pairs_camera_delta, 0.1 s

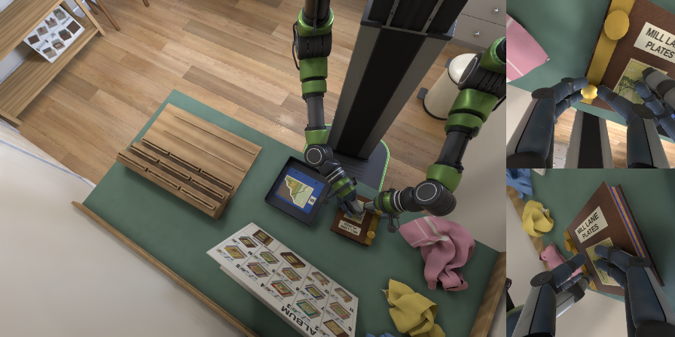R 337 151 925, 47 78 41, -31 -29 90, 12, tips 0 -16 146, 12 14 147, -12 14 147. L 416 144 926, 13 35 93, -97 -15 19, 14, tips 0 17 144, 12 -12 145, -12 -17 145. Base. Camera 1011, -12 -35 -93

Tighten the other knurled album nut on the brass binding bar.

R: position x=+1 y=+2 z=+14 rotation rx=-0.4 ry=+0.5 rz=-0.2 grip=+18 thumb thumb_x=+0 thumb_y=+0 thumb_z=+0 index index_x=+0 index_y=+18 index_z=+4 middle middle_x=+0 middle_y=+20 middle_z=+3 | L: position x=+1 y=-1 z=+1 rotation rx=+2.2 ry=+4.2 rz=+11.3 grip=-14 thumb thumb_x=+0 thumb_y=-20 thumb_z=-9 index index_x=+0 index_y=+15 index_z=-7 middle middle_x=+0 middle_y=+14 middle_z=-5 | base forward=+0 left=+0 turn_left=+0.0
